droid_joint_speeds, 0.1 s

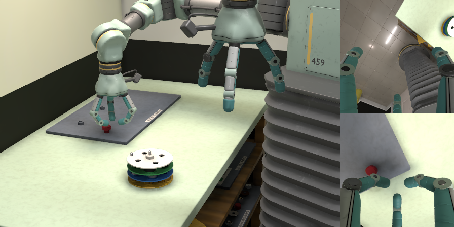R joints 103 87 -115 105 -120 92 114, 359 -526 859, 0 1 -100, 55 84 1, 31, tips 0 -24 133, 21 12 133, -20 11 133. L joints 118 15 -99 78 -102 116 -66, 517 44 1122, 0 0 -100, 0 -100 0, 142, tips 0 82 147, 71 -41 147, -71 -41 147. Torso joints 339. Base. Camera 1269 656 1430, -65 -68 -34, -72 69 -1

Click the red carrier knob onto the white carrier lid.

[-0.08, 0.12, 0.05, -0.25, 0.05, -0.04, -0.40, 0.78, 0.000, 0.000, 0.000, 0.000, 0.000, 0.000, 0.000, 0.000, 0.000, 0.00, 0.00, 0.00, 0.00, 0.00, 0.00, 0.00, 0.00, 0.000, 0.000, 0.000, 0.000, 0.000, 0.000, 0.000, 0.000, 0.000, 0.000, 0.000, 0.000, 0.00]
